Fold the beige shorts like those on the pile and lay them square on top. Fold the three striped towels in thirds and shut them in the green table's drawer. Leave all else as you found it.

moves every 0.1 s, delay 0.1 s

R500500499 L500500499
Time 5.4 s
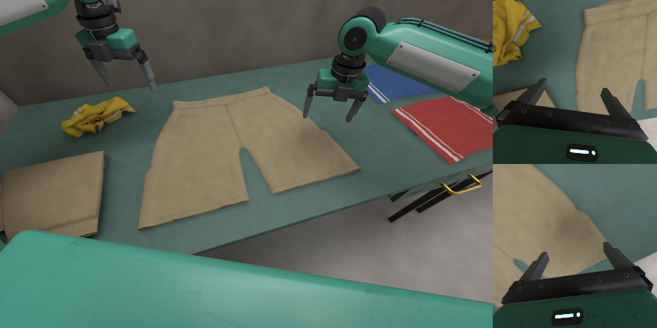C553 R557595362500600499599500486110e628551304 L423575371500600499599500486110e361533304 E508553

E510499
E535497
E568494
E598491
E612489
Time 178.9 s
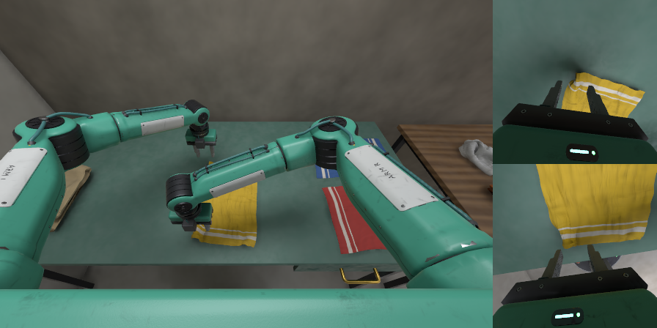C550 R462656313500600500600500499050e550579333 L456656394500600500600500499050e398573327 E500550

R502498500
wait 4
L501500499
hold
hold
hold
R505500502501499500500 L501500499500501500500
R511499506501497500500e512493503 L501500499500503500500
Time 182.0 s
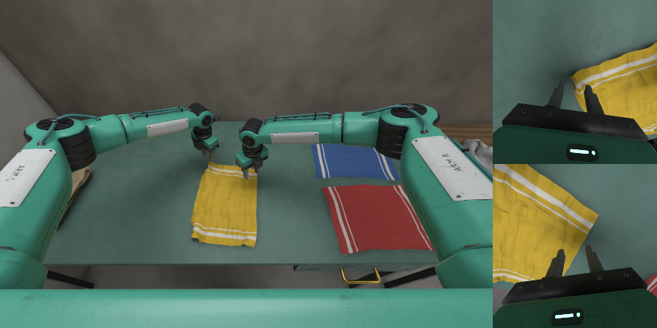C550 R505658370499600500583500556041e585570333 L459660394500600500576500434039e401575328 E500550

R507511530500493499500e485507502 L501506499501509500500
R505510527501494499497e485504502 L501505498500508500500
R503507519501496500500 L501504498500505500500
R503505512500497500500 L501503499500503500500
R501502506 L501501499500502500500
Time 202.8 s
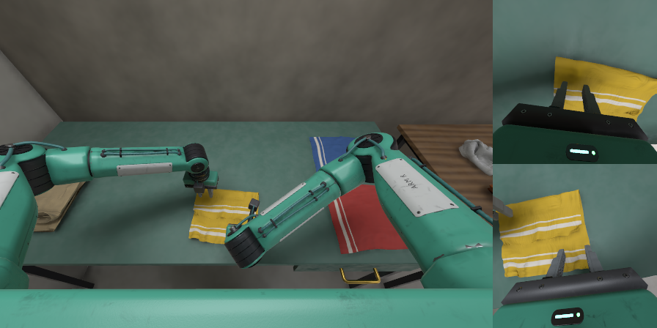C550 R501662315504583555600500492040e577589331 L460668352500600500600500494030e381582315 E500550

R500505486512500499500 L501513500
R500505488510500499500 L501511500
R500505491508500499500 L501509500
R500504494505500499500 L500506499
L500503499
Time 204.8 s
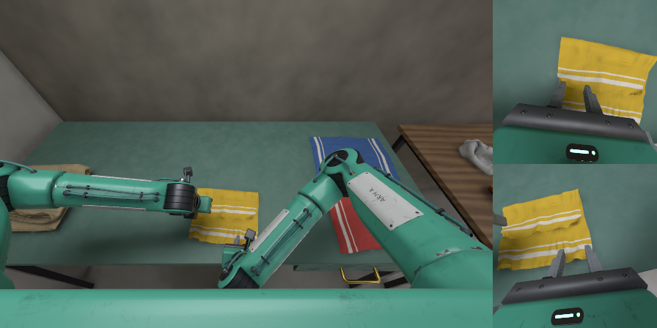C550 R500668309507571571600500491040e563599327 L459661334503592538600500492037e370583305 E500550

R500502500 L499504477514501498500e494514487
R499503499 L499505477514501499500
R499503499 L499507477513501499500
R499504499 L499510477513501499500
R499504499 L499513480512500499500
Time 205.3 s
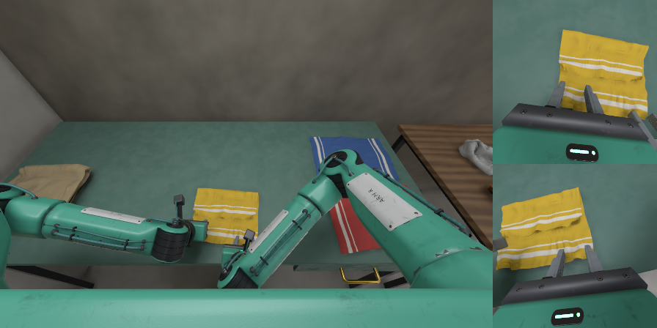C550 R499669309507571571600500491040e562600327 L458663322506580560600500491039e367592297 E500550

R499504499 L499516484510500499500
R500503500 L499515488507500499500e502513493
R500503500 L500512491504500500500
L501506496502500500500
hold
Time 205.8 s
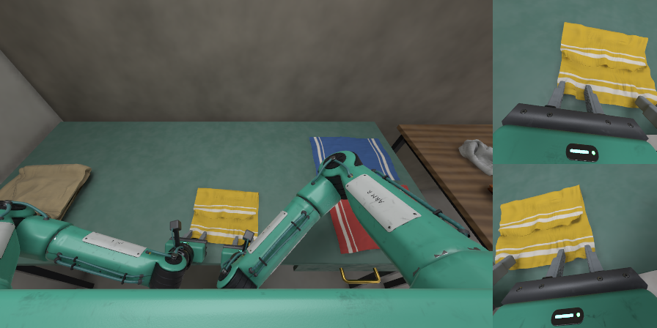C550 R499670309507571571600500491040e562601327 L458670315506571570600500490039e368602292 E500550

L500500499
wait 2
R501502499 L500503500
R501505500 L499505500
R502507500 L499507501
R502508500 L499508501
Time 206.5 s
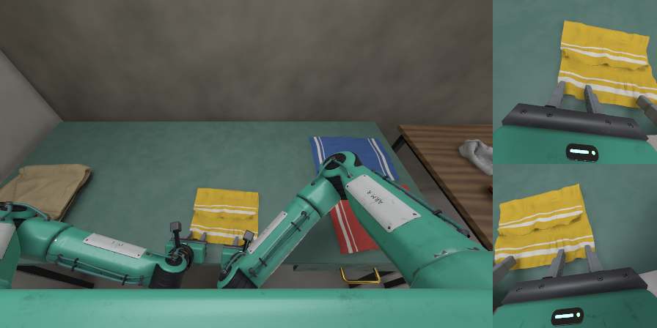C550 R499671310507571571600500491040e562601327 L457671315507571570600500491039e368602292 E500550

R502508500 L499507501
R501506501 L499505501
R501503500e498499500 L499503500
Re498498501
hold
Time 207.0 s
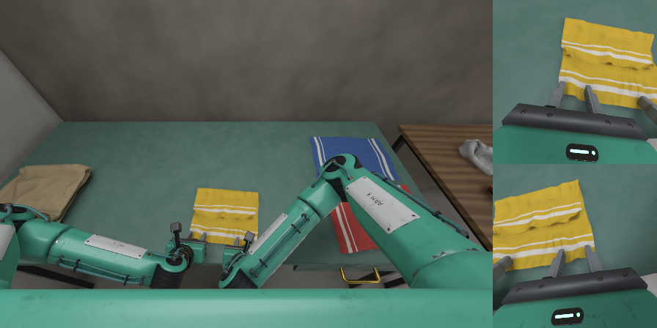C550 R499674310507570571600500491040e562602326 L457674316507571571600500490039e368603291 E500550

hold
R500501500500500500492 L500503499500500500493
hold
R500502499
R501502499
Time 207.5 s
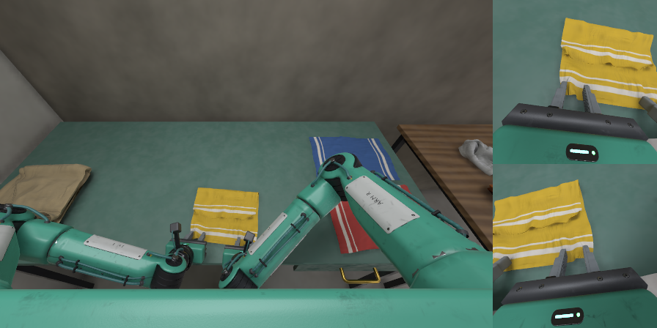C550 R499674310507570571600500491032e562602326 L457674316507570571600500490032e368603291 E500550

hold
R501502499500500500492 L500502499499500500492
hold
L500503499499500500497
hold
hold
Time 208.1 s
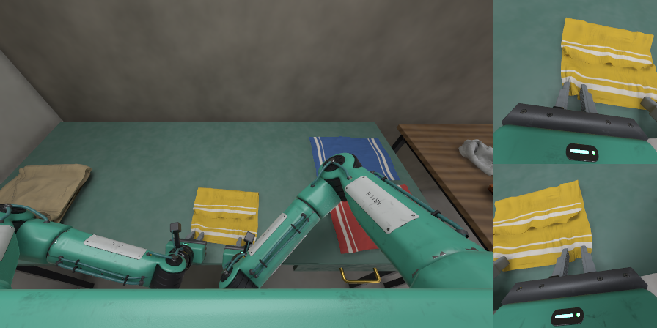C550 R499674310507570571600500491024e562602326 L457674316507570571600500490022e367603291 E500550

R500502499499500500492 L500502499500500501494
hold
hold
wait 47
R501502500500500500492 L500502499499500500492
R501502500500500500492 L500502499499500500492
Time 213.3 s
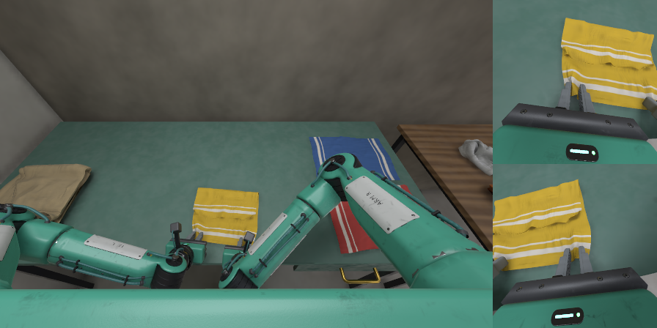C550 R499674310507570571600500491017e562602326 L457674316507570571600500490016e368603291 E500550

R501502499500500500492 L500502499500500500493
R501502499 L499502499500500500495
L499503499500500500495
hold
hold
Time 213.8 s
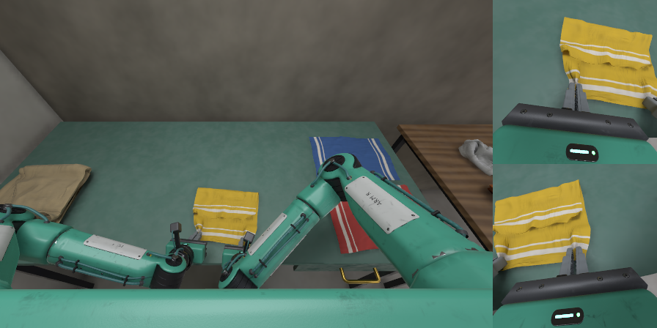C550 R499674310506570571600501491006e562602326 L457674316508570571599499490003e367603291 E500550

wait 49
R502500500498501500500 L499501500498499502500
R502498501496501500500 L499499501495499502500
R502495502493500500500 L499496502493500502500
R502493502491500500495 L500493502492500502500e498486510
R502491504490500500500 L501491503490500502500
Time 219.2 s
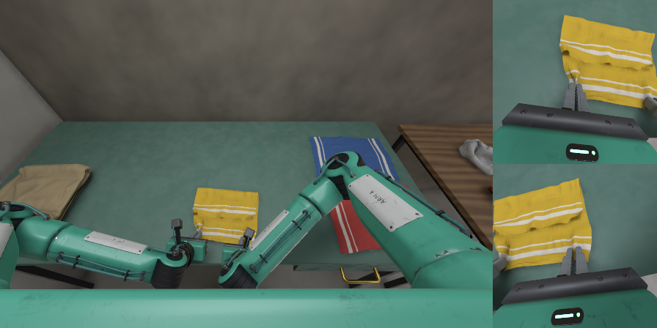C550 R499673310506574567600501491006e565600327 L457673317507574567600500490003e367601292 E500550

R502490505489500501500e517483506 L501490505488500502500
R502490506488500501500e518483506 L500490505487500502500
R502490506488500500500e518485505 L500491505488499502500
R501491506487500500500e518487503 L500491506488499502500
R502491508487500501500e519485502 L500491507488500502500
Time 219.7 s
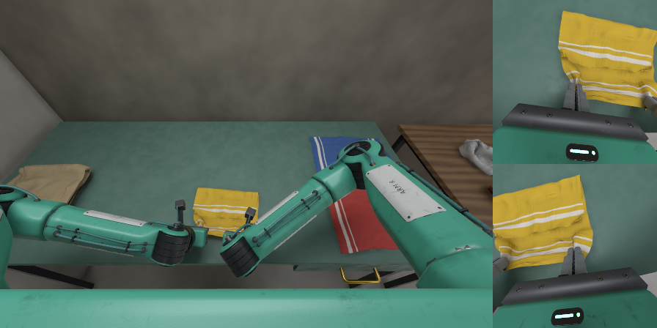C550 R499667313504586550600501491002e573593330 L458668319505586550600500490003e367593298 E500550

R502492508488500501500e518486502 L500492507487500502500
R502492509488500501500e517488501 L500492508487500502500
R502494510487500501500e517490500 L499493509488500502500
R502494510487500501500e516489500 L499493510488500502500
R502494510488500501500 L500494510487500502500
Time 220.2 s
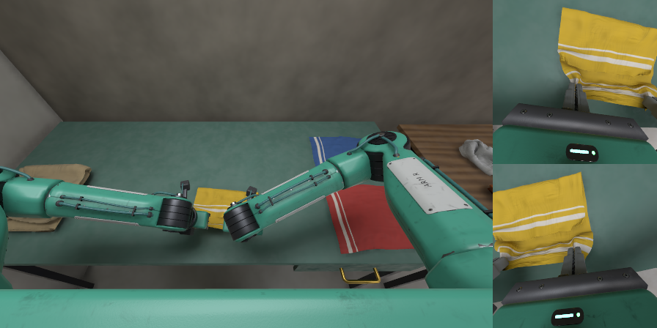C550 R499663318502596529600500491002e582586330 L458663323503596529600500490003e368584303 E500550

R502495511488500501500 L500495510487500502500
R503496511487500501500 L499496510488500502500
R503496512487500501500 L499496511488500502500
R503497512488500501500 L499496511487500502500
R502498512488500501500 L499497512488500502500
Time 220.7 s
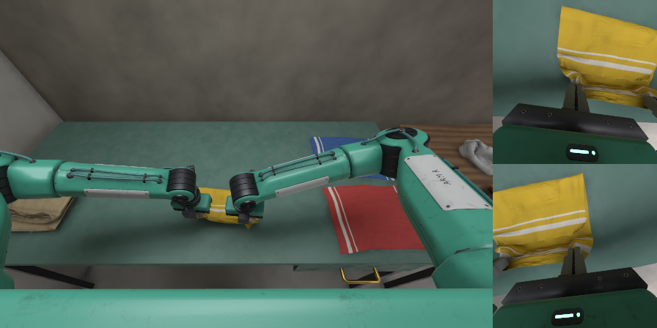C550 R499660324500600507600501490002e589583330 L459661329501600507600500490003e371579308 E500550

R502499512487500500500 L499498512488500502500
R503500512487500500500 L500499511487500502500
R503501511488499501500 L499500511487500502500
R503501511488499501500 L499501511488500502500
R503502511488500500500 L500502511488500502500
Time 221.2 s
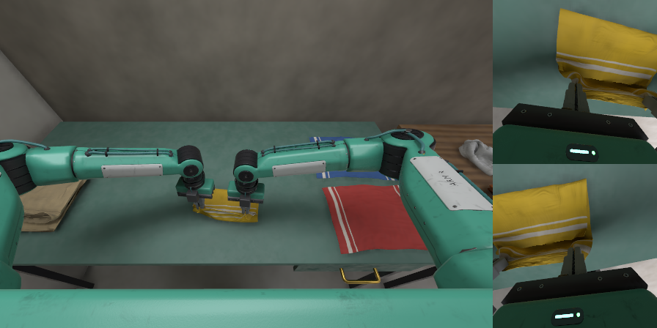C550 R499660330497599484600501490002e590584329 L459660335499599484600500491003e377578313 E500550

R503503512487500500500 L500502511488501502500e517501512
R503504511487500501500 L499503511488501502500e518502512
R503503510488500501500 L499503510488500502500e518503511
R503504509488499501500 L499503510488500502500
R502505510487499501500 L498504510488500502500
